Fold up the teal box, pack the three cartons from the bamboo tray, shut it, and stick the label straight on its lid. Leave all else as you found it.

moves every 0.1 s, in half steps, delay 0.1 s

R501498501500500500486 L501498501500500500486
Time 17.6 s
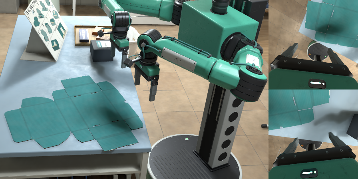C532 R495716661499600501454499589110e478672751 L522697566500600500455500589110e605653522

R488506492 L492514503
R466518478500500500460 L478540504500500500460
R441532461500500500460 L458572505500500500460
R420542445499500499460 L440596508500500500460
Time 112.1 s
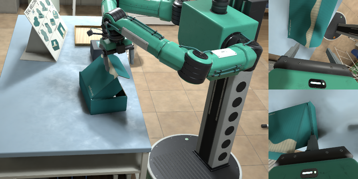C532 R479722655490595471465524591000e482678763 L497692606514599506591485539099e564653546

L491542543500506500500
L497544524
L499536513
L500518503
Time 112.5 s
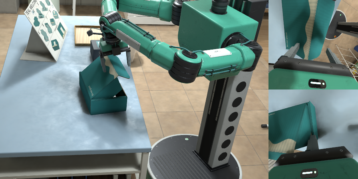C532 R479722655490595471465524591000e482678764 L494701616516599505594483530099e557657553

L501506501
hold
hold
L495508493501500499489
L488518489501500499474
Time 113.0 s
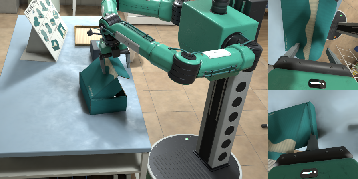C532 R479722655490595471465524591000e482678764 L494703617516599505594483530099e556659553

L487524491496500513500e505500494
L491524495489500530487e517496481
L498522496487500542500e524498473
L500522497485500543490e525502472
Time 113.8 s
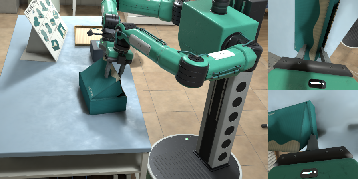C532 R479722655490595471465524591000e482678764 L490711615476597492592526529048e562658546

L506522500491500525500
L509522502494500522505
L511526502495500520500
L511526502495498514507
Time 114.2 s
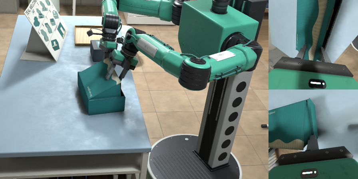C532 R479722655490595471465524591000e482678763 L491716615458590487586544527051e565660544

L514520502502498491500
L516510503511500467511
L520508505514500454500
L522506506516500452512
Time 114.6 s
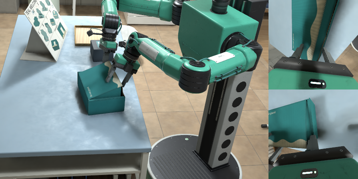C532 R479722655490595471465524591000e482678763 L493720616463592488588539528070e564662544

L523510507513500461500
L522516506510502471500e489512509
L517522505505502483500
L511524502502500491500
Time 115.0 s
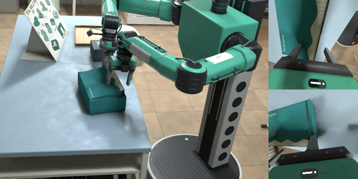C532 R479722655490595471465524591000e482678763 L497722617489599497595511530082e562664546

L507520501
L506514500
L503506500501500499500
hold
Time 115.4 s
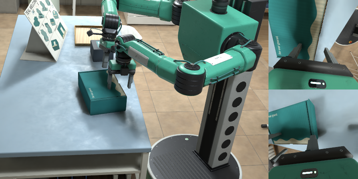C532 R479722655490595471465524591000e482678763 L498726617493600498595508530083e561666546

L503500500501500499503
hold
hold
hold
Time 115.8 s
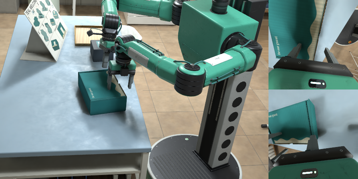C532 R479722655490595471465524591000e482678764 L498726618493600498595507530085e561666546

hold
R500470506 L503450500
R497442519497504500516 L503410500
R488436559484522497500 L503426500
R479444599470540492520
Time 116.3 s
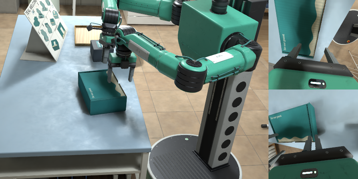C532 R478714658490595470468526591016e482675765 L498715617493600499595507530085e562662546

R474456622461548487500
R472464628458548484516
R481472626459546482500
R493480628459546480507
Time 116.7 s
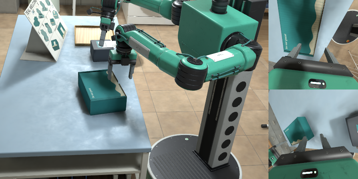C532 R472706684485584448503553585048e502676797 L498714618494600498595507530085e562661546

R514496628458544475500
R534510624456542474500e688470593
R550524618456538471500e691474569 L503498500
R561530609456534471500e681488541 Le497494503
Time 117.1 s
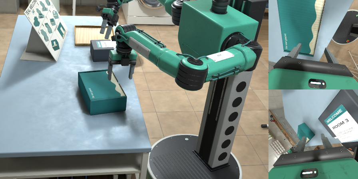C532 R477706711479567429538572558055e541670822 L499714618494600499595507530085e562661546

R564534603459532468500e667506523
R559530590462526471500
R545526570470518476500
R532516548478512483500
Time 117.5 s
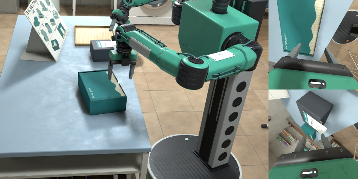C532 R489713732474549416563574523055e578671828 L499714618494600499595506530085e562660546

R520508523488506489500
R507502507
hold
hold
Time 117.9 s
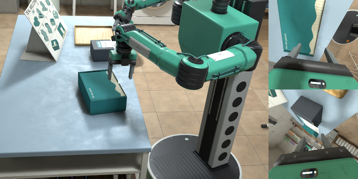C532 R492715737474544414569571515055e588674827 L498714618494600499595506530085e562660546

R500510479503498500500
R498520458503496500500
R493526448
R492524455
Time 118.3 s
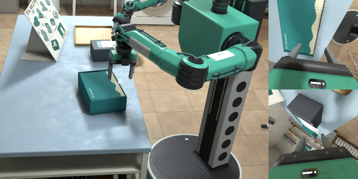C532 R491718731476545414569571517055e583674828 L498714618494600498595507530085e562660546

R497512473
hold
hold
R503498500501500501460
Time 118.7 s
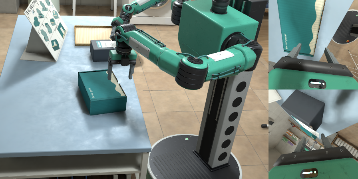C532 R490721726476545414569571517055e576673828 L498714618494600498595507530085e562660546

R501498499501500501460
R501498499500500500460
R499496499500500500474
hold
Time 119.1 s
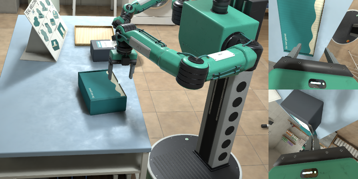C532 R491720727475545414568571517003e576673828 L499713618493600498595507530085e562660546

hold
hold
hold
R497500497
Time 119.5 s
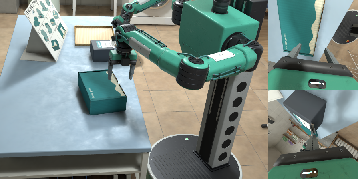C532 R490719726475544414567572517000e576673828 L499714618494600498595507530085e562660546

R494488497
R490470496501500499500
R488452495
R488438495
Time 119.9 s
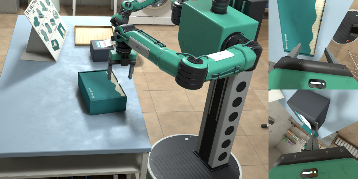C532 R488715726475545414569571517000e575672828 L498714618494600498595506530085e562660546

R484428494
R480418493
R480414493
R491444495e484504499
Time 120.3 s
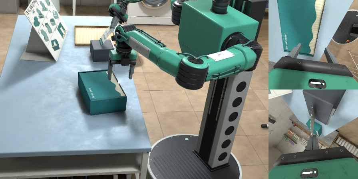C532 R484699725475545414569571518000e573670828 L498714618494600498595507530085e562660546

R500480497
R503496500
hold
R501496496 L495498493501500501460
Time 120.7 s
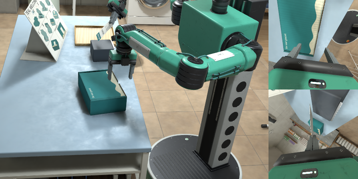C532 R483695725476545414569571518000e571670828 L498714618494600498595507530085e562660546

R500486473 L456494471519500503460
R500474446500498500500 L413492447537500504460
R498462415500496500500 L390492431547500504460e511552485
R497458395500496500500 L393492434546500506465
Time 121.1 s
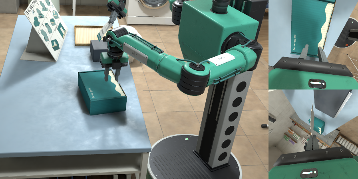C532 R483691717476545414568571518000e566669828 L486713610492598516595503531024e564665544

R497464387 L435494458529498507500
R498476383499496501500 L479496487510498504500
R499490384
R498502380497496500500
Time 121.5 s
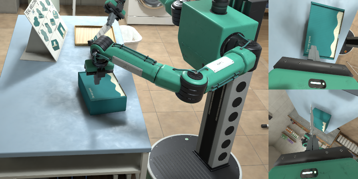C532 R481685693479545414568571520000e542669822 L474712603490594532595499532000e563672544

R495512380
R495516380500498500500e372538412
R496516378501496501500e380532406
R498516380 L504498498
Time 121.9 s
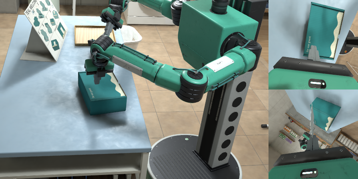C532 R479688667481545413568571521000e514677807 L474712603489594532595500532000e563671544

R496518381500498500500
R496518381500498500500
R495518388500498500500
R497516401501498501500e445522400
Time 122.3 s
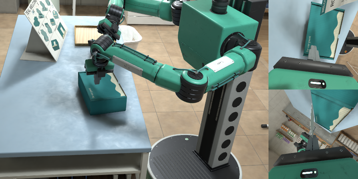C532 R478692641483545412567571523000e493684783 L474712603489594532595500532000e563671544

R497512422501498501500e460512419
R498508445e474506445
R500504473e487504470
Re495502490
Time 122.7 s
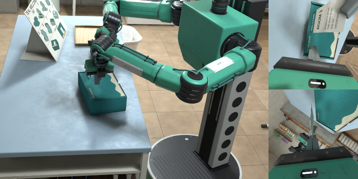C532 R477694626484545412567571524000e484687766 L474712603489594532595500532000e563671544

hold
hold
hold
hold
R500518500 L501500501
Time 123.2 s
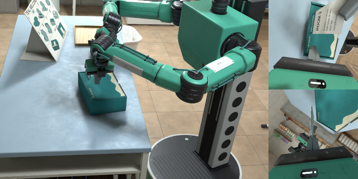C532 R477694626484545412567571524000e483687765 L474712603489594532595500532000e564671544

R500536500 L502500504501502501500
R501536501499500499500
R504528501 L500498503500500500500
R517528505 L497500516
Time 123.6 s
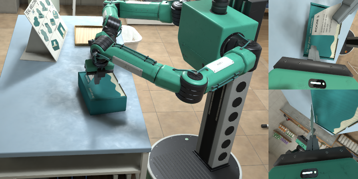C532 R477700626484545412567571524000e484690766 L474712604489594533595500531000e563672544

R527530508 L491506535
R530530511 L485512556
R530532511 L480516568e460506542
R527536508 L478526569e461508543
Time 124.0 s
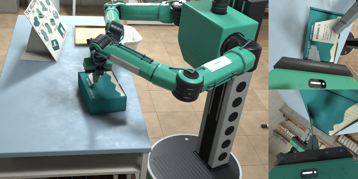C532 R481706627484545412567571523000e486694768 L472713610489594533595500531000e559673548

R524538506 L482534562e467512537
R519538503 L490536542
R513532501 L495528520
R510524501 L500526506
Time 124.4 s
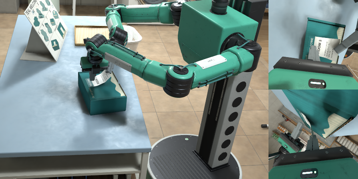C532 R485715629484545412567570523000e488700769 L467720623490594533595500531000e553675555

R507516501 L501526501
L503516500
R503502500 L503512500500498500500
hold
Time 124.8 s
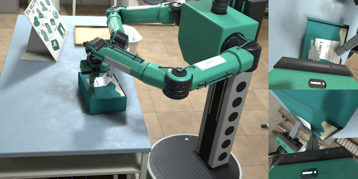C532 R486718629484545412567571523000e489702770 L467724624489594533595500531000e552677556

hold
R503500500500500500516
hold
hold
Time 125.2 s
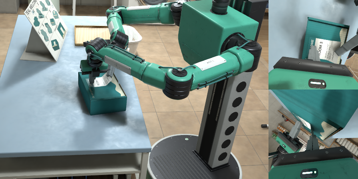C532 R486719629483544412566571523006e489702770 L467724624488594533595501532000e552677556

hold
hold
R502494504
R504490514
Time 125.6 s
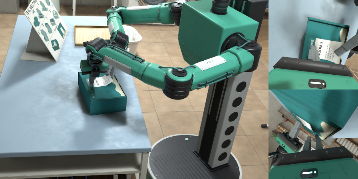C532 R486719629484544412567571523016e489702770 L467724624488594533595501532000e552677556

R508482534
R507470549500500500514e517462550 L504508501
R497446557e519444557 L511492502
R486426557500500500516e520432556 L523478507
